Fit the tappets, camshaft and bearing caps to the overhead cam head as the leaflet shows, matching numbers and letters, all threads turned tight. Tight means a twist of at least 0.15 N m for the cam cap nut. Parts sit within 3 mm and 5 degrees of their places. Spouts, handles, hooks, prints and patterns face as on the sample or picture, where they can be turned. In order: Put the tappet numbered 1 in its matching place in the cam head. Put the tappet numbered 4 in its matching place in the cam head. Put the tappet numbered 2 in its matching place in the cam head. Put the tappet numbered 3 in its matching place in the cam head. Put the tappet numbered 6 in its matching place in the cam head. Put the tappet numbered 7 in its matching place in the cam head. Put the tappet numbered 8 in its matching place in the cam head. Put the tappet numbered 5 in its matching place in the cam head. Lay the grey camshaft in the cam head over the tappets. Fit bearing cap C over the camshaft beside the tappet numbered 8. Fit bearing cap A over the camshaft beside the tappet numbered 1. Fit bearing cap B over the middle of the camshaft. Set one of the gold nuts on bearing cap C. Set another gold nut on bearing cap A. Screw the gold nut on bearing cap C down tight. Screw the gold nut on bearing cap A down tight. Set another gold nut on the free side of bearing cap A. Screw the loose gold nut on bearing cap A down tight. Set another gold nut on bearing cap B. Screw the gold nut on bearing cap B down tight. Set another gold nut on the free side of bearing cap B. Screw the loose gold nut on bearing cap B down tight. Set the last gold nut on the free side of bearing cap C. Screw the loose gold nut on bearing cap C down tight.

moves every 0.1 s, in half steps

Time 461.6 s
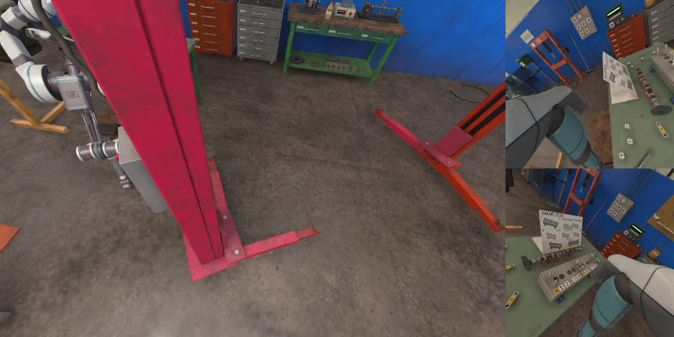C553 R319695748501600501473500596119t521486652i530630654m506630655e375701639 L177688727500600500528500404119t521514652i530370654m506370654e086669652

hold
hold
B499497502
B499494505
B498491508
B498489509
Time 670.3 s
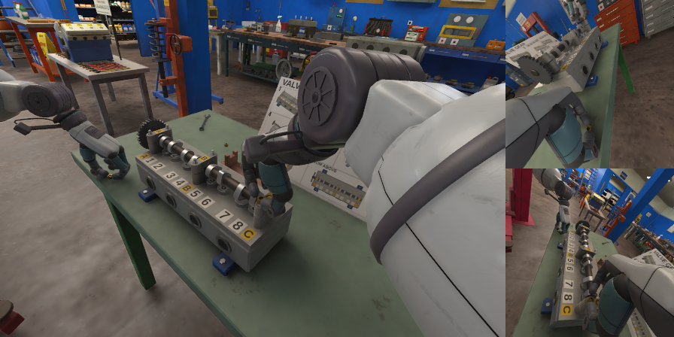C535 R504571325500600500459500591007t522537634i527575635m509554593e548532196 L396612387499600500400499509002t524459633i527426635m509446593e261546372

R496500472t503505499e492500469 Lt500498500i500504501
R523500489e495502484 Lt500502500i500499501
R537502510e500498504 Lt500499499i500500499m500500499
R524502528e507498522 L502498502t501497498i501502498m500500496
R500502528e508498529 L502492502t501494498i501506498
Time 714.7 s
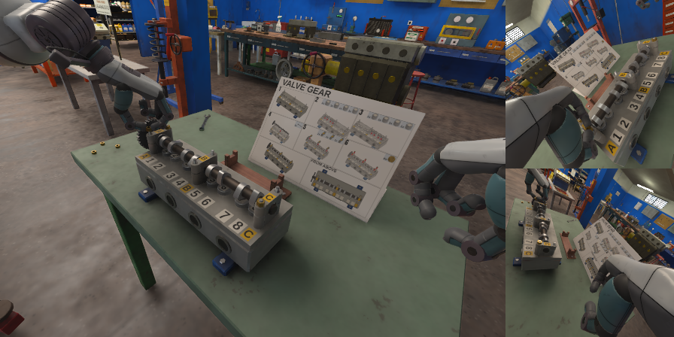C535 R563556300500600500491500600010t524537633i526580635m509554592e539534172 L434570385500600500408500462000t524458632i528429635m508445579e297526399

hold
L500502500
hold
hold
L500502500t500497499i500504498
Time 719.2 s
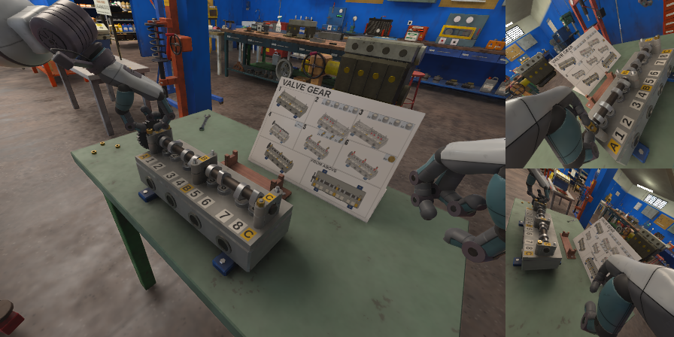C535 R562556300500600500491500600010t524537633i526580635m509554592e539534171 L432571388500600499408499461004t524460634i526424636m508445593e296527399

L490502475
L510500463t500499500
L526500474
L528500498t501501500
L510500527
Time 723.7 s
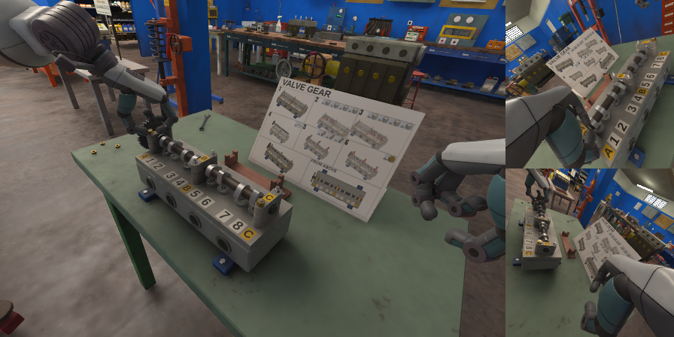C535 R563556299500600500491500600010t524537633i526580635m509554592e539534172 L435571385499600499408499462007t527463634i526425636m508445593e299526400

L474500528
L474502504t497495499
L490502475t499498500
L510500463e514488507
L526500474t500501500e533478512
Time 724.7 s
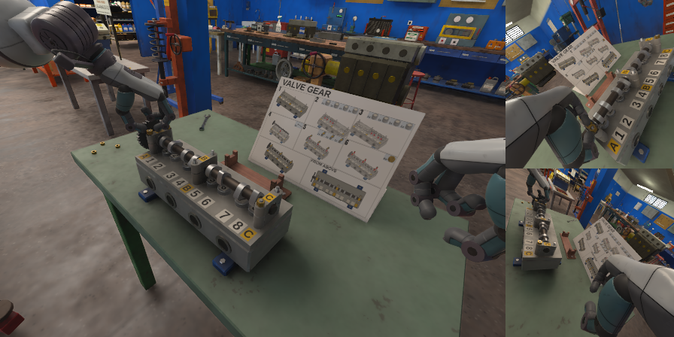C535 R562556300500600500491500600010t524537633i526580635m509554592e539534172 L432572388500600499408499462004t524460634i526425636m508445593e296527399

L490500475
L508498462
L526500474
L528500498t500501500
L512500527
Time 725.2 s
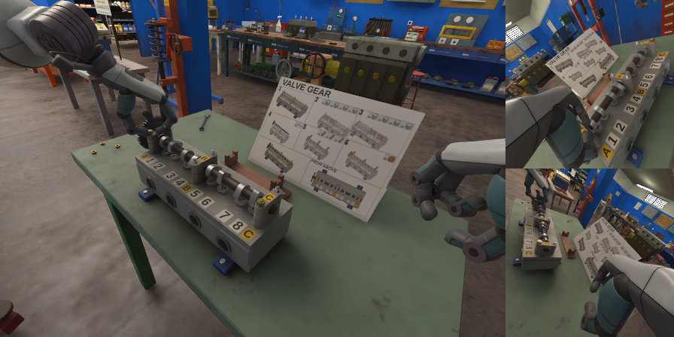C535 R563556300500600500491500600010t524537633i526580635m509554592e539534172 L436571383499600499408499462006t525461634i526424636m508445593e300526400

L489500539
L474502528t498496499
L472502504t497495498e471502484
L490502475
L510498463
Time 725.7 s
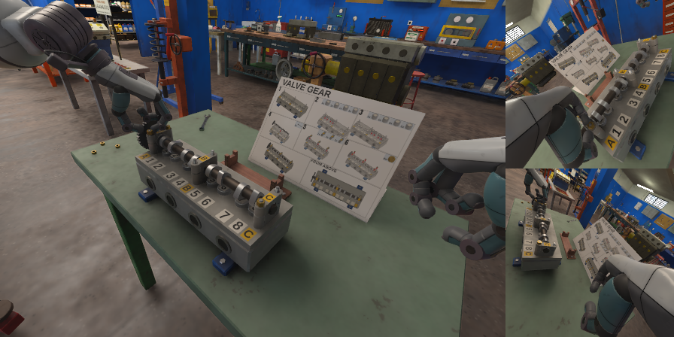C535 R562556300500600500490500600010t524537633i526580635m509554592e539533172 L432571385500600499408500461004t524458633i526422637m508445593e294527398

L526500474t501500500
L528502498
L510500527t500501500
L489500539
L476500528t497497499
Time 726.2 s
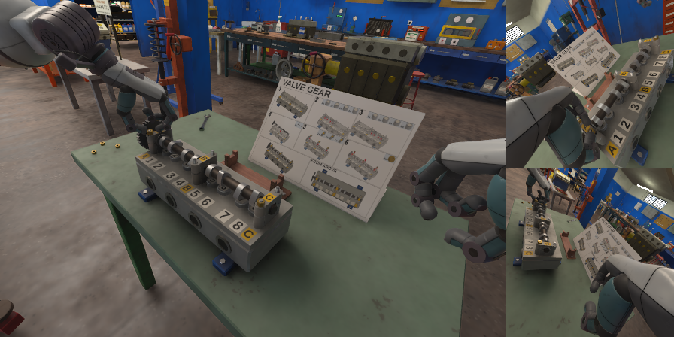C535 R562556300500600500491500600010t524537633i526580635m509554592e539533171 L434571387500600499408499461006t525461634i526425636m508445593e298526399

L474502502t497495499
L490502475t499498500
L508500462
L526500474t500501500e533480512
L528502498
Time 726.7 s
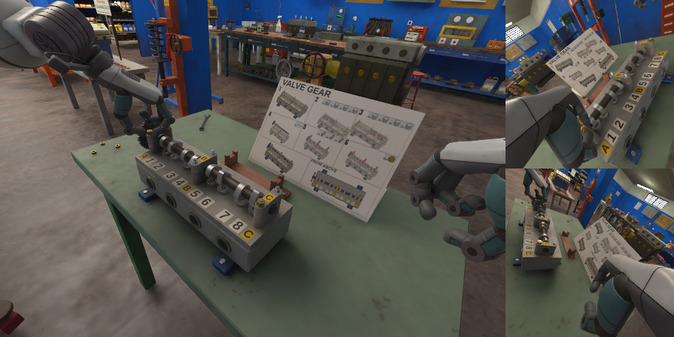C535 R563556300500600500491500600010t524537633i526580635m509554592e539534172 L435572383500600499408499462004t523459633i526424636m508445593e298526399

L510498527t501500500
L489500539
L482502531
L485502511t497495498
L492500499t499498499
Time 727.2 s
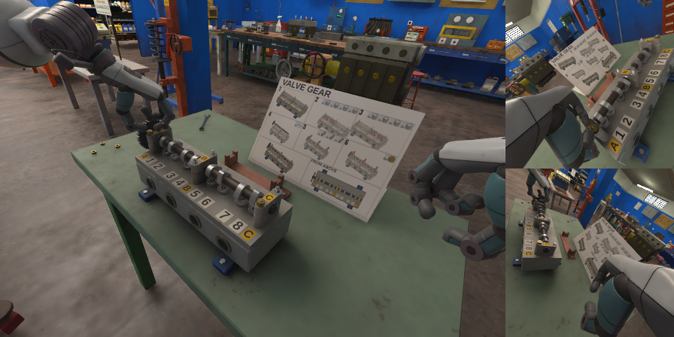C535 R562556300500600500491500600010t524537633i526580635m509554592e539534172 L433571388500600499408499462003t524458633i526425635m508445593e296527399

hold
Lt500501500
hold
hold
L492502495
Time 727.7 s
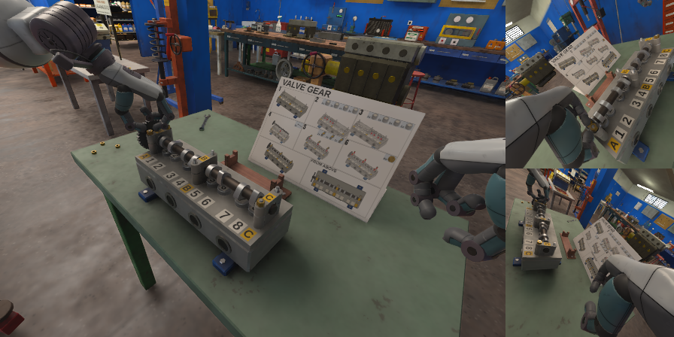C535 R563556300500600500491500600010t524537633i526580635m509554592e539534172 L432571388500600499408499462004t524459633i526425635m508445593e295527398

L489502489
L498500476
L512500467
L526500476
L528500498i501504498
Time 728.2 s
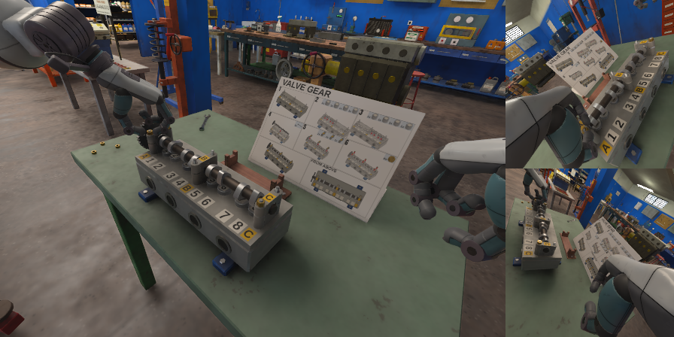C535 R563556300500600500491500600010t524537633i526580635m509554592e539534172 L435571383500600499408499462004t524459633i526424636m508445593e298526399

L512500525i500501499e508492503
L490500537
L474500526t498496499
L472504502t498495499
L490502475t500498500
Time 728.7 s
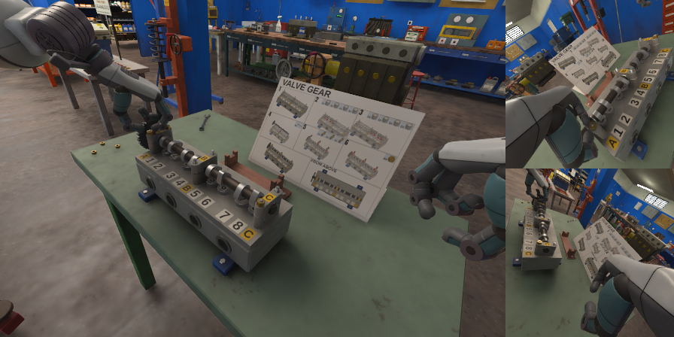C535 R562556300500600500490500600010t524537633i526580635m509554592e539534172 L431572387500600499408500461003t524458633i526424635m508445593e294527398

L510498463
L526500474t500501500
L528502498
L512500527i500501500
L489500539
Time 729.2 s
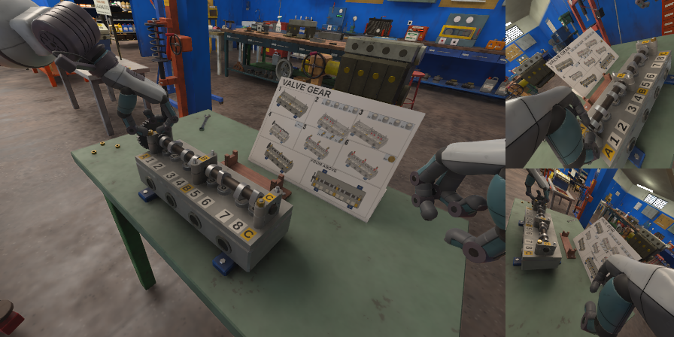C535 R563556300499600500491500600010t524537633i526580635m509554592e539533171 L435571385499600499408499462008t527463635i526424635m508445593e299526400

L474500528502500500500t498496498
L472502502t498495498
L490502473t500498500e488494495
L508500462
L526500474t500501500
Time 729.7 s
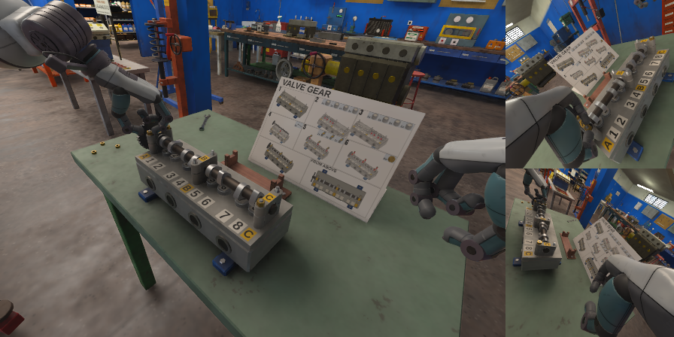C535 R563556300500600500491500600010t524537633i526580635m509554592e539533172 L433572383499600500408500462004t524458633i526423636m508445593e296526399

L530500498
L514500527
L491500540
L472502528t496497500
L465504510t493496499
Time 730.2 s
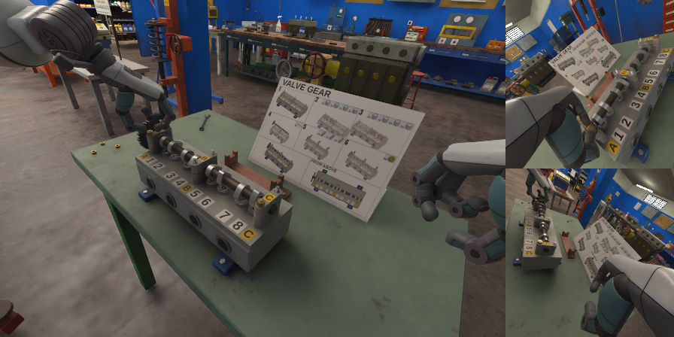C535 R563556299499600500491500600010t524537633i526580635m509554592e539533171 L432571387499600500408499462004t525460633i526424635m508445593e297527399

L483504479t497497499
L508500464t499500500
L530500472e535480514
L534502494t500501500i501505498
L514498525i500502499
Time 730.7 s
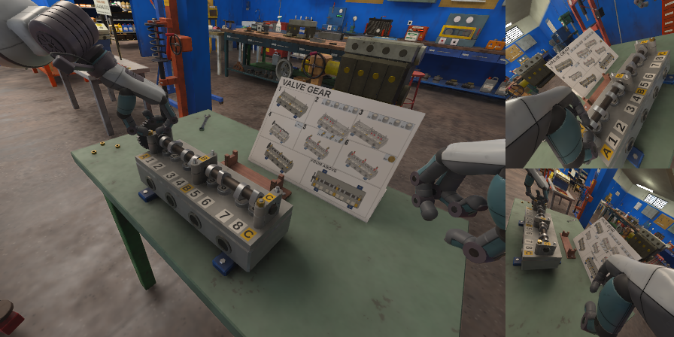C535 R563556299499600500491500600010t524537633i526580635m509554592e539533172 L436571383499600500408499462006t525461634i527425635m508445593e300525400

L491500540
L480502531t497497499
L481502513t494495498
L495502490t498497499
L505500478500496500500
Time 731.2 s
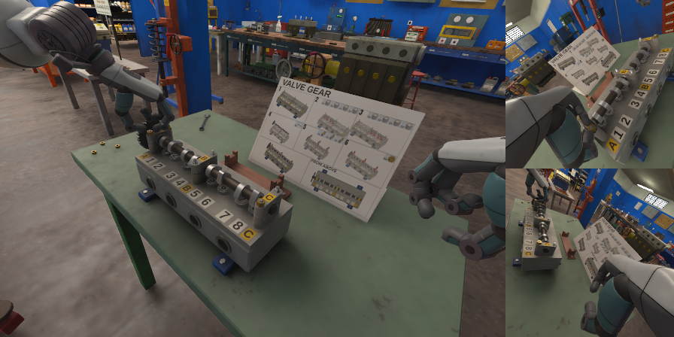C535 R562556300500600500490500600010t524537633i526580635m509554592e539533172 L433572386499600500408499461003t524459633i527425635m508445593e296527399

L505502482500468500500
L500502494500440500500t501500500e541474513
L500502500502426500500
L500500500502424500500
L500500498502422502500e583460525
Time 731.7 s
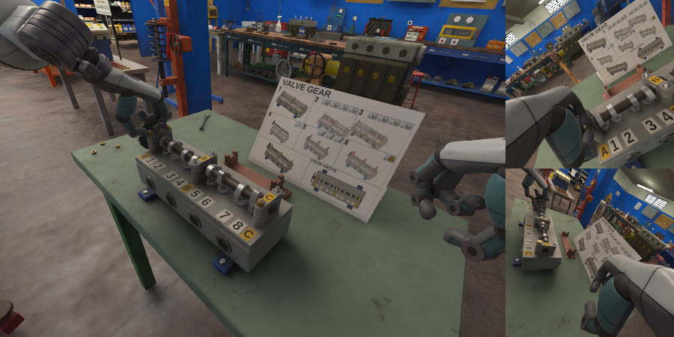C535 R562556300500600500491500600010t524537633i526580635m509554592e539533172 L433572385500600499443499418003t524458633i527425635m508445593e307521403

L500500500502426502500i500499500
L500498500502454502500
L500498500502484502500
hold
hold
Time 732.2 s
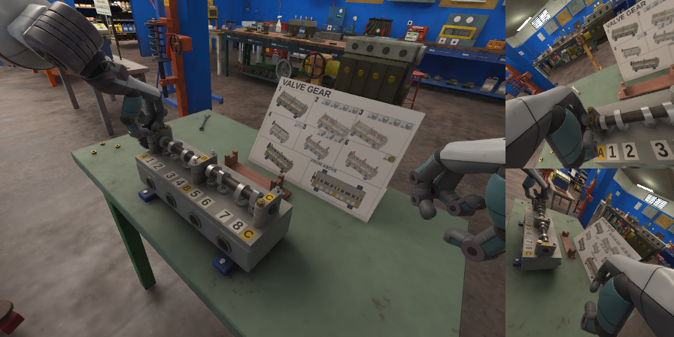C535 R562556300500600500491500600010t524537633i526580635m509554592e539534172 L433572385500600500468500405003t525459633i527424635m508445593e319516406

Lt500499500i500501500
Lt499495500i500504500
hold
Lt500501500i501504500
Lt501501500i500500501
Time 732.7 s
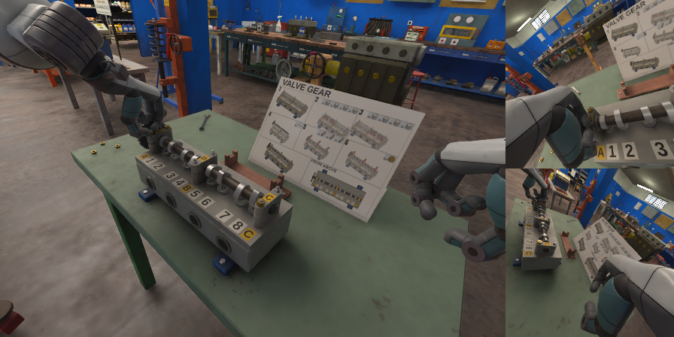C535 R563556300500600500491500600010t524537633i526580635m509554592e539534172 L433572384499600500468500405000t524457633i527428635m508445593e319516406

Lt501493496i501507496m500500498
L500502500t502483492i503514492m500501496
Lt503478488i504518488
Lt503479489m500500496
Lt503479488i503520488m500500496
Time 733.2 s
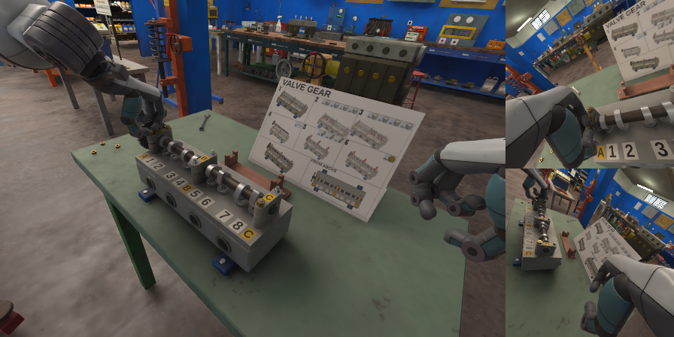C535 R563556300500600500491500600010t524537633i526580635m509554592e539534172 L433572384499600500468500405000t524456633i527428635m508446588e319516406

Lm500500496
Lm500500496
L500502500500504500500m500500496
L500502500500530500500e464512492
L502502502500558500500m500500496
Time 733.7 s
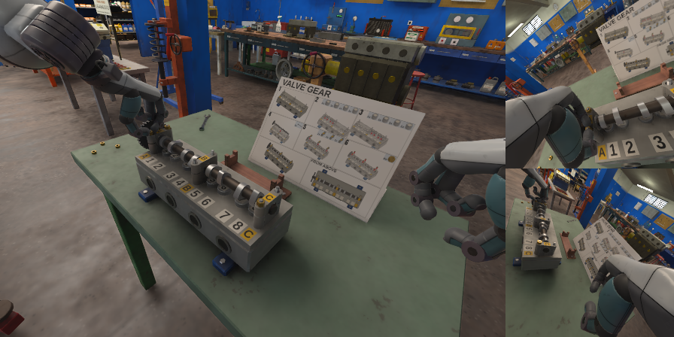C535 R563556300499600500490500600010t524537633i526580635m509554592e539533172 L433572385499600500454500411000t525456633i527428635m509446582e316517405

L502502502500572500500
L502502502498574500500e425534477
L502502500498574500500m500499498
L502502500498574498500
L502502498498576498500
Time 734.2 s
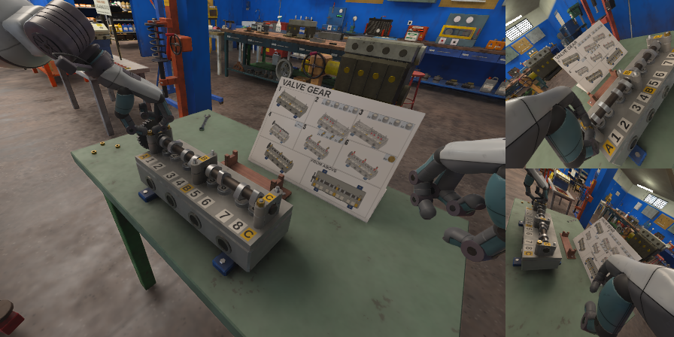C535 R562556300500600500491500600010t524537633i526580635m509554592e539533172 L433572385499600500409499458000t528456633i527428636m509445578e299525400

L504504498498576498500e475514488
L504504496498576498500
L502502498498570498500
L502502498498544498500t498479488i505521486
L502502500
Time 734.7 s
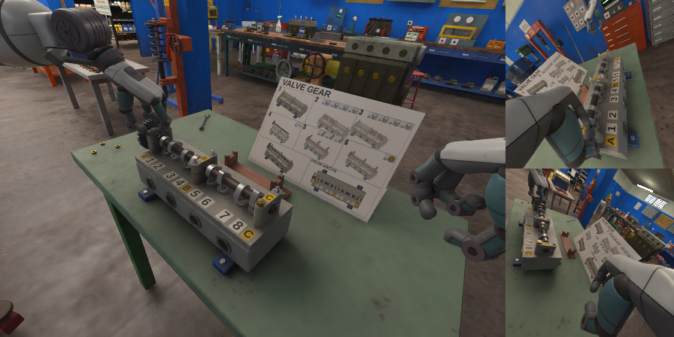C535 R562556300500600500491500600010t524537633i526580635m509554592e539534172 L434572385500600500401500511000t528456633i527428636m509445578e296529399

L502502500500504500500
hold
hold
Lt498484492i504516490
Lt499494497i501506497
Lt500501500i499500500
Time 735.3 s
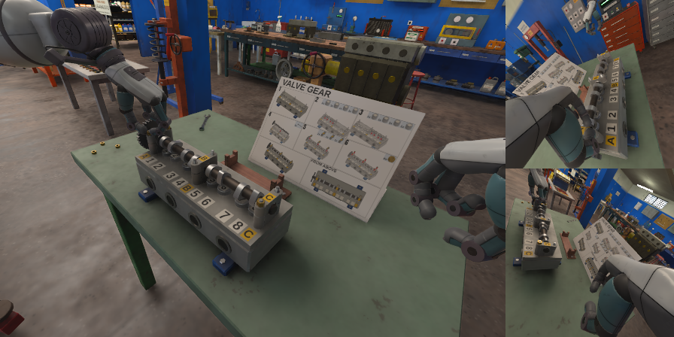C535 R562556300500600500491500600010t524537633i526580635m509554592e539534172 L434572385500600500401500512000t528456633i529429636m509445578e296529399

Li499499500
Lt500501500i499498500
Lt500501500i500498500
Lt499503500i499497500
L500502500
Lt500503500
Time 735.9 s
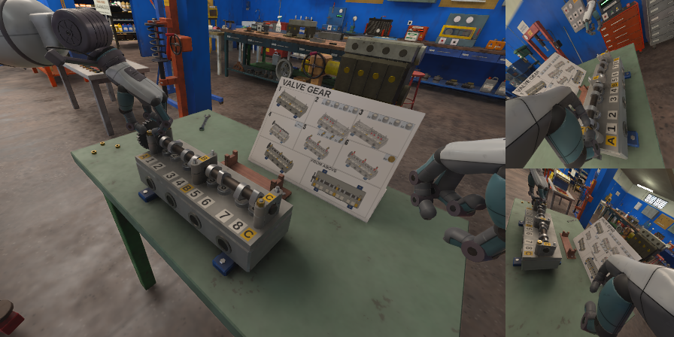C535 R563556300500600500491500600010t524537633i526580635m509554592e539534172 L434572385500600500401500512004t528459633i526425636m509445578e297529399

L500500502t499500500i500499500m500501504
L500500504500494502500t498499500m500502508
L498500504500468502500t497499500m500501511
L498500500500440500500
L498498498502426498500t498500500m500499506
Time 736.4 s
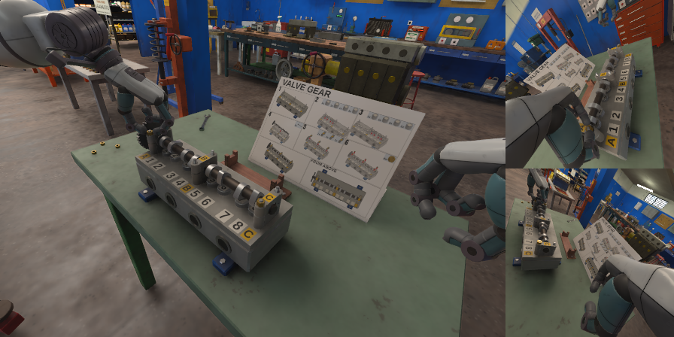C535 R563556300499600500491500600010t524537633i526580635m509554592e539534172 L434572385499600500401499489004t525459633i526424636m509446589e296528399

L498500498502422500500e519496509
L498500498502418500500e541514523
L498502498502412500500i500501500m500500502e564516532
L498500500502416500500
L500500500502448500500m500500501
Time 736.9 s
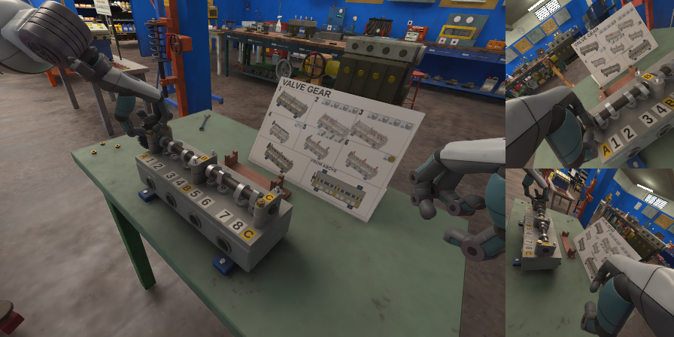C535 R563556300500600500491500600010t524537633i526580635m509554592e539534172 L433572385500600499435499424003t524459633i527425635m509446593e307529404

L502500500502480500500i500499500
hold
L498500500
hold
hold
Lt500496500i500504500
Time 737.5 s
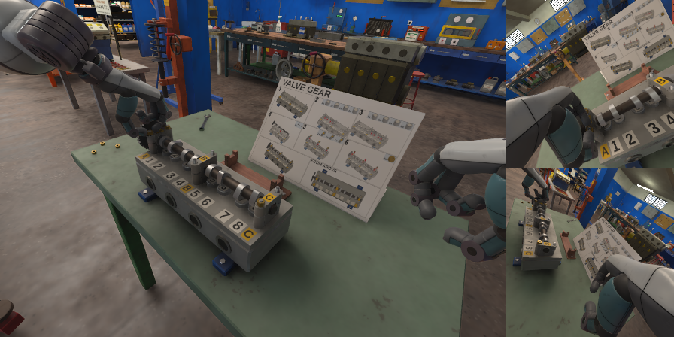C535 R563556300500600500491500600010t524537633i526580635m509554592e539534172 L433572385500600500442500419003t524459633i527425635m509446593e310529405

Lt500495500i501505500
hold
Lt500500499i500501499
Lt501492495i501508495m500500498
Lt502484491i503515491m500501496
Lt503479489i504519488
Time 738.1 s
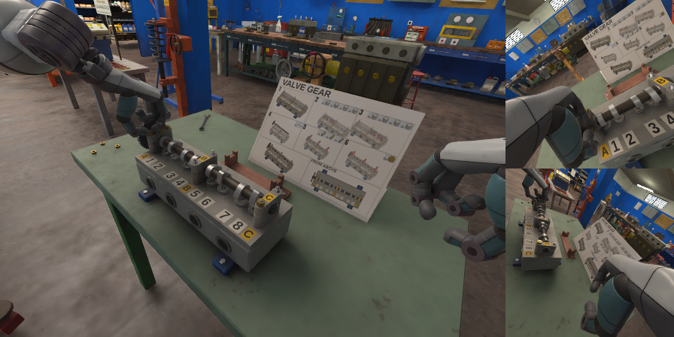C535 R563556300500600500491500600010t524537633i526580635m509554592e539534172 L433572385500600500442500419000t525456633i528428635m509446590e310529405

Lm500500496
Li502520488m500500496
Li503520488m500500496
Lm500500496
Lm500500496
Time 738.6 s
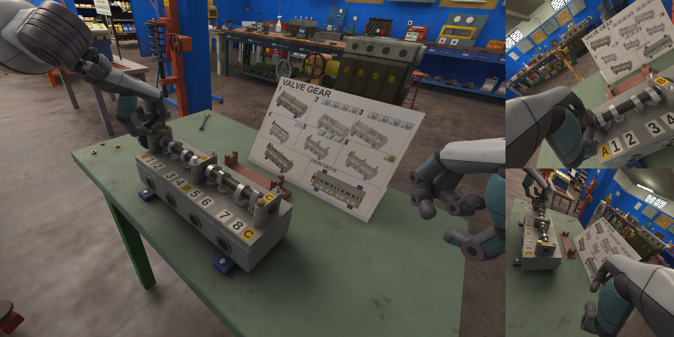C535 R562556300500600500491500600010t524537633i526580635m509554592e539534172 L433572385500600500442500419000t525456633i528428636m509446584e310529405

L502502500500518502500
L502502500500548502500t503479488m500500496
L502502502500566500500
L502502502498572498500
Re500502500 L504502502498574498500m500498499e455516481
